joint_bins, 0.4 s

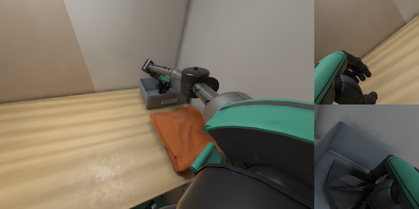R joints 88 45 -92 42 49 -99 118, 552 -584 99, -2 -18 -98, -48 -86 17, 5, tips 9 33 125, 21 50 126, 7 56 127, -13 52 122, -28 49 110. L joints 37 89 -28 120 82 -35 9, 522 294 225, 32 -14 -94, -85 40 -35, 31, tips 15 -24 124, 21 -69 125, 4 -69 125, -13 -70 122, -28 -72 109. Torso joints 245. Base. Head -43 35. Camera 118 -60 506, 52 -56 -65, -68 -73 8

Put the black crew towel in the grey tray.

122 119 131 120 130 133 128 0 128 128 128 128 128 128 128 128 128 128 128 128 128 128 128 128 128 128 128 128 128 128 82 128 128 128 128 128 128 128 128 128 128 128 128 128 128 128 128 128 128 128 128 128
